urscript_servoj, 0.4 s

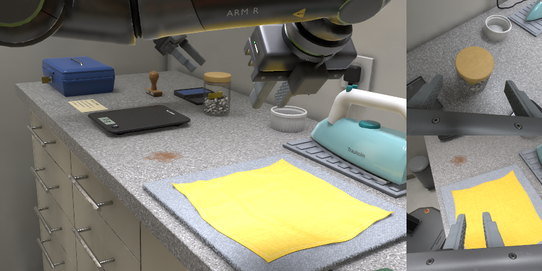R joints 55 -12 45 44 -101 88, 565 109 210, -35 61 -71, 87 50 0, 24. L joints -30 70 59 158 -35 85, 311 745 135, 76 0 -65, -1 -100 -1, 92. Torso joints 945. Camera 610 -489 352, -20 93 -32, 97 23 3
servoj([0.9555, -0.2028, 0.7795, 0.7695, -1.7647, 1.5423]) # right
rq_move(199) # right
servoj([-0.5239, 1.2192, 1.0298, 2.7553, -0.6187, 1.4896]) # left
rq_move(41) # left
set_torso([0.945])

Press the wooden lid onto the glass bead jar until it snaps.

halt
